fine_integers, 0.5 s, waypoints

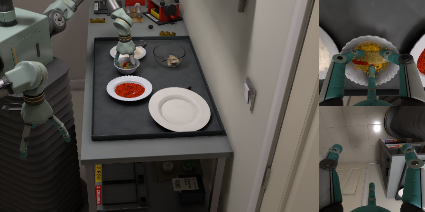R 418 -318 230, 0 0 -100, 0 100 0, 142, tips 0 -82 147, 71 41 147, -71 41 147. L 260 486 36, 6 4 -100, 89 -46 3, 43, tips 0 30 147, 25 -15 146, -26 -15 147. Base. Camera 1189 -1068 1108, -35 73 -59, 89 45 3
41844,-31792,22982,-2,-31398,-4,14210,0,-8181,14668,7069,4079,14675,-7069,4081,14674,25984,48583,3557,-26772,-16289,-1118,4322,0,2996,14691,2523,-1495,14635,-2554,-1485,14683,0,0,0

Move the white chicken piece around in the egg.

41854,-31813,22992,-2,-31406,-3,14210,0,-8180,14669,7068,4079,14675,-7067,4080,14675,25924,48569,3345,-26646,-16415,-1138,5182,0,3281,14747,3228,-1697,14836,-3037,-1577,14769,-2,-39,-2
